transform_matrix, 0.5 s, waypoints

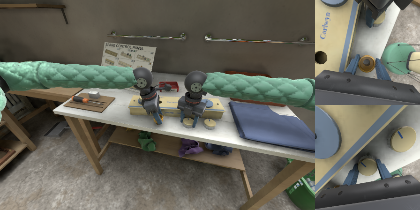R 603 -106 15, 0 0 -100, -50 -87 0, 50. L 602 30 36, 0 -35 -94, -100 0 0, 45. Base. Camera 149 7 439, 81 6 -59, 8 -100 0
right matrix: 0.867 -0.498 0.003 0.603 -0.498 -0.867 0.002 -0.106 0.001 -0.003 -1.000 0.015; gripper: 0.050
left matrix: 0.004 -1.000 -0.002 0.602 -0.938 -0.003 -0.347 0.030 0.347 0.003 -0.938 0.036; gripper: 0.045
base: 0.000 0.000 0.000

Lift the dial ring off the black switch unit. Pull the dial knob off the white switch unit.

right matrix: 0.866 -0.500 0.004 0.603 -0.500 -0.866 0.004 -0.106 0.002 -0.005 -1.000 0.021; gripper: 0.082
left matrix: 0.006 -1.000 0.005 0.602 -0.940 -0.007 -0.342 0.032 0.342 -0.002 -0.940 0.044; gripper: 0.057
